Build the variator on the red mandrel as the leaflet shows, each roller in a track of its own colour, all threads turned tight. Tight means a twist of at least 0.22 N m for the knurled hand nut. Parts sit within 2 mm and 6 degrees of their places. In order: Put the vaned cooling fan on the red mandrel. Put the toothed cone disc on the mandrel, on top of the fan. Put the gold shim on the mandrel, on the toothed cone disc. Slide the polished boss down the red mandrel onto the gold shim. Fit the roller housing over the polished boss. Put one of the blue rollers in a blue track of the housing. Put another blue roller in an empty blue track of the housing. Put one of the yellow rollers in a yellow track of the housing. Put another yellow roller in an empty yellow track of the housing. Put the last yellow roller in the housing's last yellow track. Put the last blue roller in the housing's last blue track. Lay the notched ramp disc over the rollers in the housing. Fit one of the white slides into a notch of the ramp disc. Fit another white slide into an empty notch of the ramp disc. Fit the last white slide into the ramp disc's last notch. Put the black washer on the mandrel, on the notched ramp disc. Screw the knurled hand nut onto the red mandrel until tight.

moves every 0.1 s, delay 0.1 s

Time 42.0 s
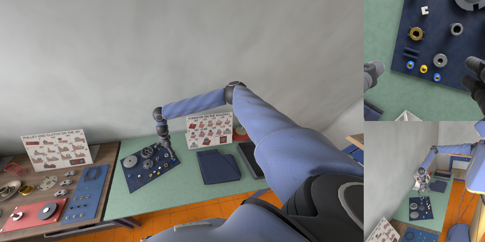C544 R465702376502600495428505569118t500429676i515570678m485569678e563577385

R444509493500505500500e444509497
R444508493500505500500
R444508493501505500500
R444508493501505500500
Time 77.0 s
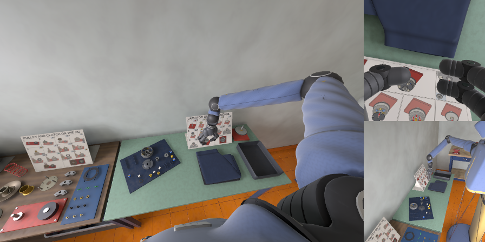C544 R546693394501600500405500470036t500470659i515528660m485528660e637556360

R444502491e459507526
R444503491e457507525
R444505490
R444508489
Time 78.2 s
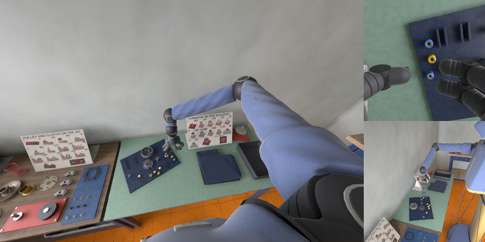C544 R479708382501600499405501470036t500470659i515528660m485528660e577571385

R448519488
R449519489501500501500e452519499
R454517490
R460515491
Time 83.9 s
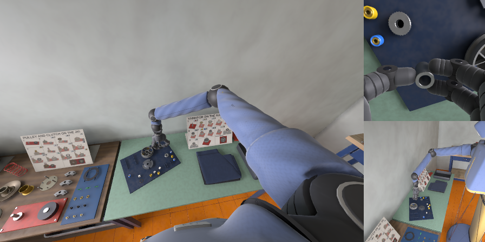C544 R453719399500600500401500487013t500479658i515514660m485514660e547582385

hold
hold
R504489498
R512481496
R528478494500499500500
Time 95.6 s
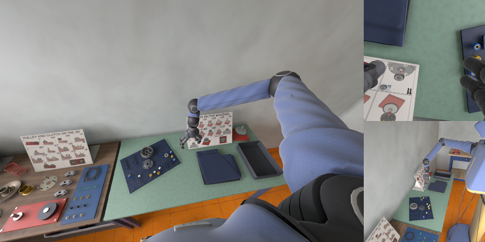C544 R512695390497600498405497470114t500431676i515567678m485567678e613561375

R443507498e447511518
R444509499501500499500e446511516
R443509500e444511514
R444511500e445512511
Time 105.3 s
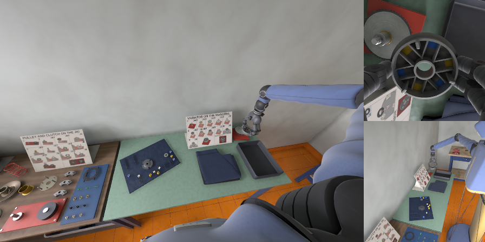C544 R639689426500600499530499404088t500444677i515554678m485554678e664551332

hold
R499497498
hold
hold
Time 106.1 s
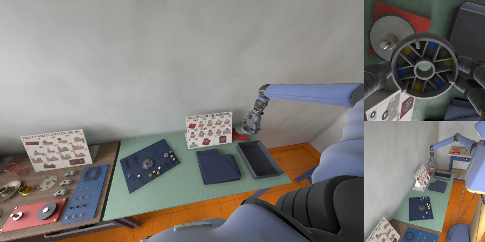C544 R639689428501600499531499405088t500444677i515554678m485554678e663551334

hold
hold
R500498510
R500498521
R498499529e475502529
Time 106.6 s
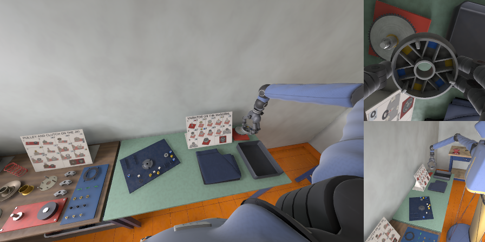C544 R639689429501600499530499405088t500444677i515554678m485554678e662551335

R499499531500500500500e473503532
R500499532e471505533
R500500529500500500500
R499505520497500499500
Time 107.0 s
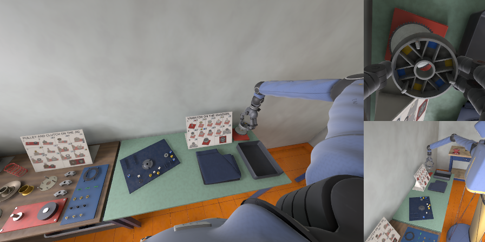C544 R640690442500600498531498405088t500444677i515554678m485554678e652552346

R498511510494500498500
R498514504493500497500
R498513503494500497500
R498508501496500498500
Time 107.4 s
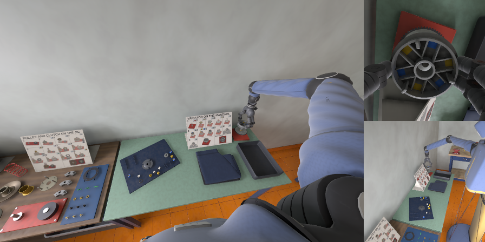C544 R639695448502600491530491405088t500444677i515554678m485554678e639556358

R499504498
R500500497500500499500
R500499497
R499499498
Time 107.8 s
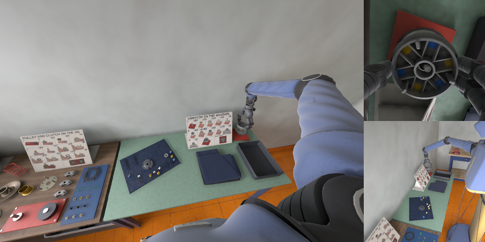C544 R639698449504599487530487406088t500444677i515554678m485554678e634559361

hold
R499498498
R499498496501500500500
R500498495502500500500
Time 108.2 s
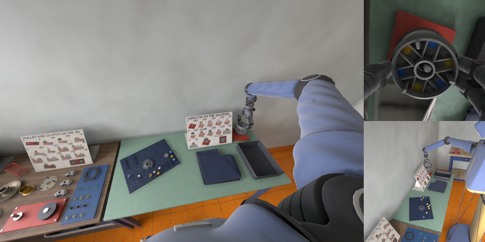C544 R639699449504599487530487406088t500444677i515554678m485554678e634560362

R501498495504500501500
R501497495506500502500
R500497495508500503500
R500497497507500502500
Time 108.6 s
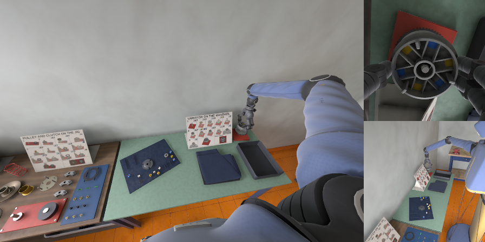C544 R640699448503600492531492405088t500444677i515554678m485553678e640558357

R500498497504500501500
R498499499502500501500
R499500499
hold
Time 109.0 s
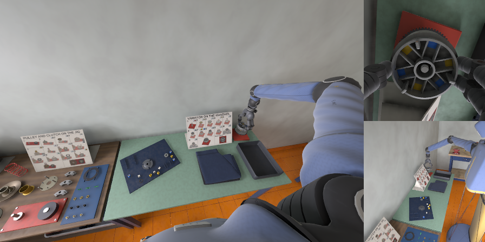C544 R639699448501600499531499405088t500444677i515554678m485554678e646558352

hold
hold
R499497498
hold
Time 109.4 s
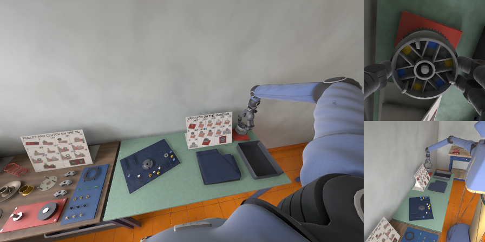C544 R640700447500600499531499405088t500444677i515554678m485554678e646558351

hold
R499503499
R499508499
R500511498
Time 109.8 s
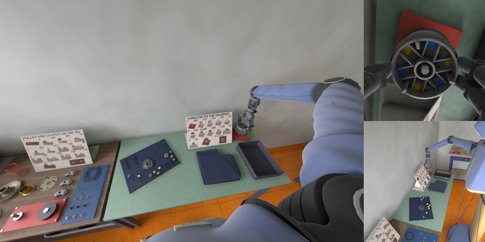C544 R639701448500600499531499405088t500444677i515554678m485554678e646558352

R500510498
R499508498
R499505499
R499501498
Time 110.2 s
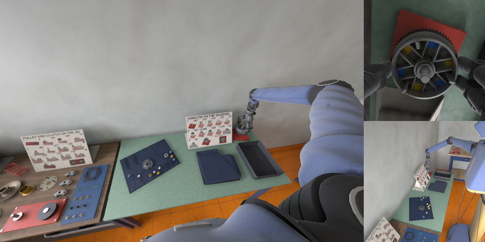C544 R640706447500600499531499405088t500444677i515554678m485554678e644561353

hold
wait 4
R500497498
hold
hold
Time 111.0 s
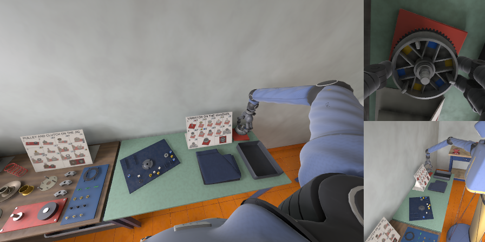C544 R640707447500600499531499405088t500444677i515554678m485554678e644562353

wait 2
R499498498t500516499i500487500m500487499
Rt500507500i500494500m500494500
Rt500499500i500501500m500501500
Rt500498500i500502500m500502500
Rt500497500i500503500m500503500
Rt500497500i500504500m500504500
Rt500491500i500509500m500510500
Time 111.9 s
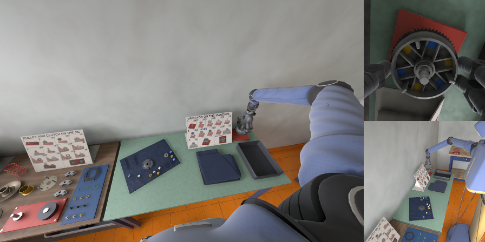C544 R640707447500600499531499405093t500441677i515557678m485556678e644562353

hold
Rt500494500
hold
hold
hold
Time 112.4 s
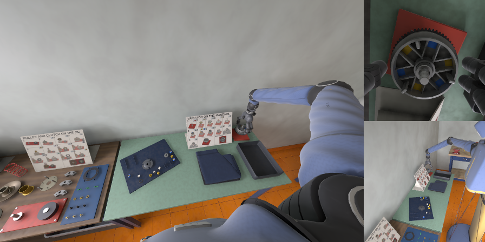C544 R640707447500600499531499405110t500433677i515565678m485565678e644562353

hold
R499493499
R499487499
R500479499
R500472498
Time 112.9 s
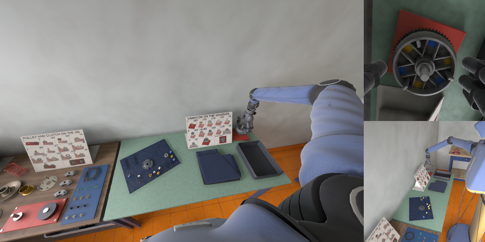C544 R640704447500600499531499405110t500433677i515565678m485565678e645561352

R500471498
R499477498
R499485499
R499492499
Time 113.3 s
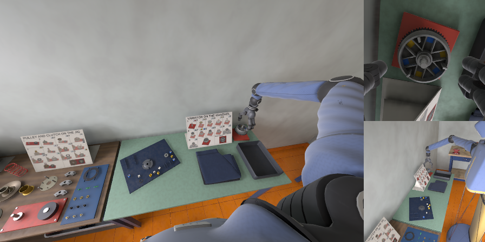C544 R640694447500600500531500405110t500433677i515565678m485565678e648556350

R499497499
hold
Rt500504500i500499500m500499500
R499494492500499500500t500512500i500490500m500490500
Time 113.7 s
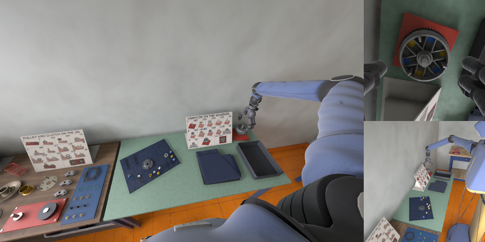C544 R640694447500600499531499405110t500433677i515565678m485565678e648555350

R497490485500497500500t500513500i500488500m500488500e505493494
R495490470500495500500i500488500m500488500e516491484
R493494456500493500500i500488500m500488500
R492498445500491500500t500503500i500488495m500488495
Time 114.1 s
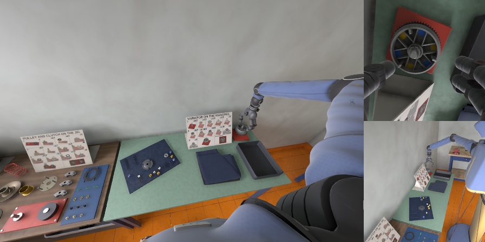C544 R639691439501600499536499407086t500445677i515553678m485554678e653552345

R489498444500490501500t500504500i500488490m500488490
R481499446499489501500t500507498i500487483m500487483
R472499450499488501500t500511490i500489486m500489486
R462499456499488500500t500512486i500490491m500489491
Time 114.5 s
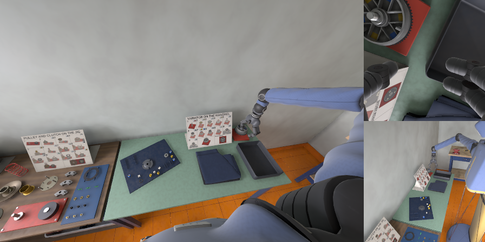C544 R633691417500600500549500413063t500451676i515536665m485537665e666552330

R456499462499488500500t500512484i500490497m500490497
R449500469499488501500t500510490i500494500m500494500e497499505
R447500474499489501500t500508495i500495500m500495500e493497512
R445500479499490501500t500506499i500497500m500497500
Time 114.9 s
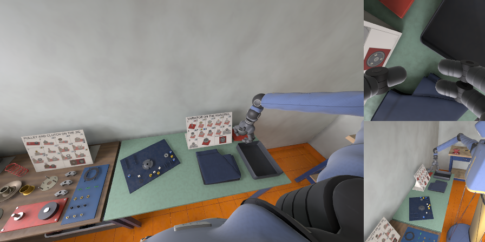C544 R614692402501600500563500423038t500466659i515527660m485527660e670552325

R444500481499490501500t500505500
R444499483499490501500t500505500i500498500
R443500483500489500500t500505500
R442500483500490500500t500504499i500499499m500499499e478499529
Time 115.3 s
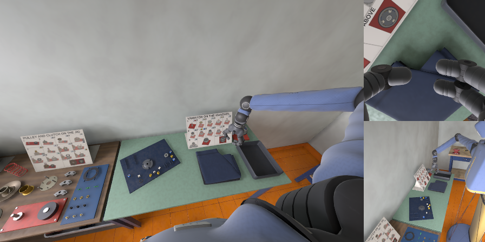C544 R592692395500600500574499433029t500472659i515524660m485524660e664551333

R444500483500490501500t500501500i500499500m500499500e475499529
R443499483499490501500t500500499i500498499m500498499e473501530
R444499483499490501500t500500501i500500501m500500501e471502530
R444499483500490500500e469503531
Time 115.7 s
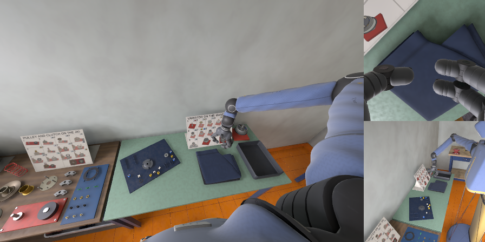C544 R569692388501600499583499444026t500475658i515523660m485523660e654551346

R444500482500490500500e465503532
R443500482500490501500e463505530
R443500483500490501500e461504530
R443501483500489501500e457504530
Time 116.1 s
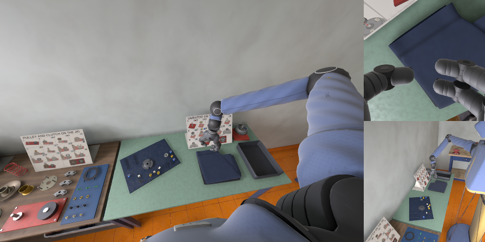C544 R546692381500600500590500457026t500475659i515523660m485524661e638552359

R443502483500489500500
R443502484500490500500
R443504484500490500500
R444506484500490501500e450510523
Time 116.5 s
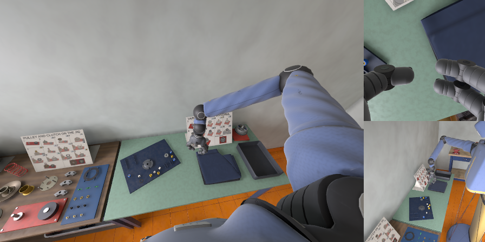C544 R523694374501600500596499471026t500475659i515523660m485524661e618554372

R443507484500490501500e446509522
R443507485500490501500
R444509486500490500500
R445510486500490500500
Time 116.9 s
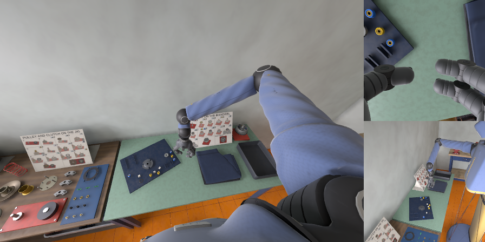C544 R500697368500600500599500486026t500475659i515523660m485524661e595558382

R445512486500490501500e444514510
R446512486500490501500
R445513486501489501500
R444513486501489501500
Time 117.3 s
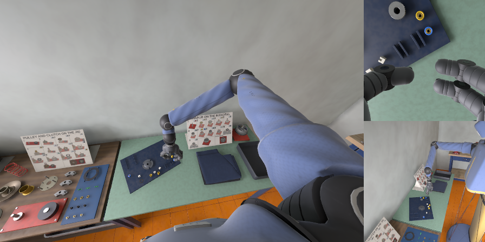C544 R477704362501600499600500500026t500475659i515523660m485524661e571564387

R445512487500490500500
R444512486500490500500e443513498
R444512486501490501500e443512495
R445512487501490501500e447512493
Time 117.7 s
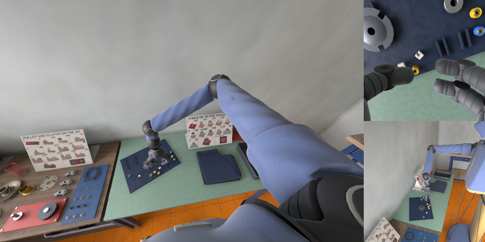C544 R454709357501600499599499516026t500475659i515523660m485524661e546570387

R445512486500490501500e447514490
R445513486500490501500e448514488
R444512487501490501500
R444513486501490500500
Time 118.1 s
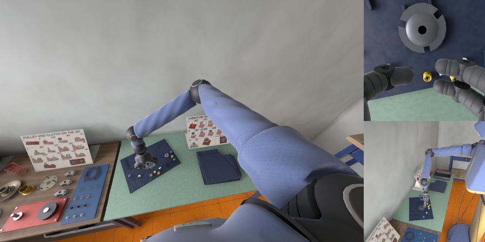C544 R432715352500600499595500530026t500475659i515523660m485524661e523575383

R446513486501490500500
R447512487501490501500
R450510488501491501500
R459509489500493501500
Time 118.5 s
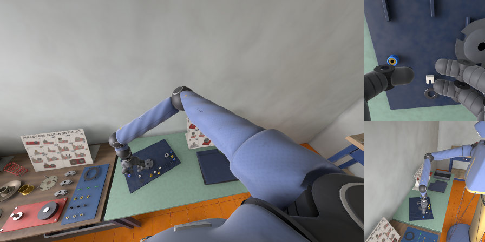C544 R410721347501600500590500543026t500475659i515523660m485524661e501580375

R470507492500494501500
R484503496
R493500498
hold
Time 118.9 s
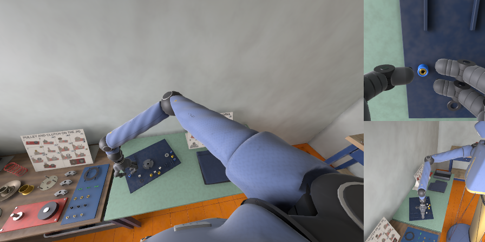C544 R399724344500600499587500549026t500475659i515523660m485524661e489582369

hold
hold
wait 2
R501500500
hold
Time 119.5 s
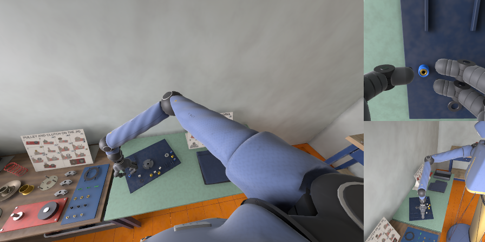C544 R399723344500600500587500549026t500475659i515523660m485524661e489582369

hold
hold
R499508499
R499517499
